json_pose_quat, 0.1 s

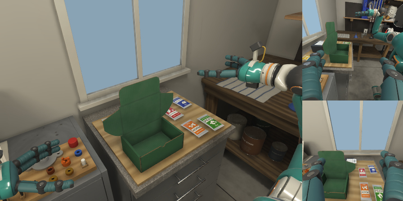R 414 -378 1267, 98 11 -14, 11 -99 1, 126, tips 0 -75 146, 12 74 147, -12 74 147. L 441 139 1128, 0 -98 -18, -100 -1 3, 126, tips 0 75 145, 12 -74 147, -12 -74 147. Base. Camera 39 116 1504, 72 -46 -53, -55 -83 -3
{"right": {"position": [0.414, -0.378, 1.267], "rotation": [0.030, -0.754, -0.046, -0.654], "gripper": 0.126, "thumb": [0.000, -0.075, 0.146], "index": [0.012, 0.074, 0.147], "middle": [-0.012, 0.074, 0.147]}, "left": {"position": [0.441, 0.139, 1.128], "rotation": [0.458, 0.552, -0.534, 0.447], "gripper": 0.126, "thumb": [0.000, 0.075, 0.145], "index": [0.012, -0.074, 0.147], "middle": [-0.012, -0.074, 0.147]}, "base": [0.000, 0.000, 0.000]}

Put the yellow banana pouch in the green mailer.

{"right": {"position": [0.413, -0.378, 1.268]}, "left": {"position": [0.457, 0.139, 1.123], "rotation": [0.421, 0.581, -0.547, 0.431]}}
